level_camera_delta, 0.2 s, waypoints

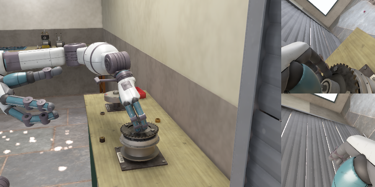R -211 182 630, 99 -11 7, 11 41 -91, 119, tips 21 -14 152, 30 130 154, 6 130 155. L -14 403 934, 32 95 -5, -23 13 97, 50, tips 19 -23 153, 31 -93 155, 5 -94 156. Base. Camera 541, 0 30 96, 100 1 0

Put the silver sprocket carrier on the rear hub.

R500500500i500500500m500500500 L500501500500500500507t502503501i499496499m500497499 B500500500
